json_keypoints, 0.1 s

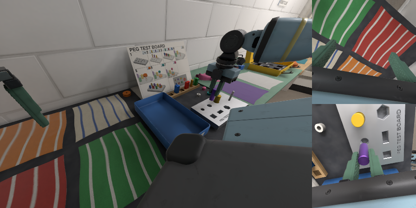R 230 -584 108, 1 -2 -100, -93 36 -1, 20. L 432 -2 239, 0 0 -100, 0 100 0, 110. Base. Head -54 37. Camera 198 -71 369, 46 -65 -60, -81 -58 0
{"right": {"points": [229.0, -582.3, 228.1, 248.5, -591.3, 108.4, 211.2, -577.0, 107.9]}, "left": {"points": [432.2, -1.5, 359.1, 432.0, 63.4, 239.1, 432.2, -66.6, 239.2]}, "base": [0.0, 0.0, 0.000], "head": [-0.951, 0.649]}

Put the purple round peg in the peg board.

{"right": {"points": [226.2, -582.3, 213.2, 236.1, -587.9, 93.3, 217.4, -580.7, 93.1]}, "left": {"points": [432.4, -1.7, 359.1, 432.3, 63.3, 239.1, 432.5, -66.7, 239.2]}, "head": [-0.949, 0.650]}
